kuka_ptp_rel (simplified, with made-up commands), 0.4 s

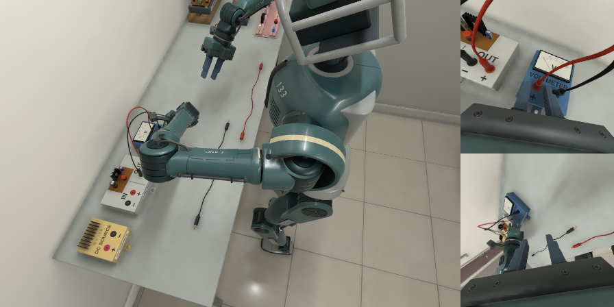R joints 85 72 -84 132 -91 54 -79, 396 -157 212, 31 53 -79, -54 -59 -60, 35. L joints 92 13 -121 96 -138 69 -66, 548 53 66, 67 11 -74, 16 -99 1, 26. Torso joints 450. Base. Camera 97 526 909, 17 -48 -86, -97 -26 -5

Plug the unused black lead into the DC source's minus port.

L: PTP_REL {A1 3.77, A2 1.31, A3 1.90, A4 10.99, A5 1.74, A6 7.32, A7 4.05}
L: GRIP(32.2)
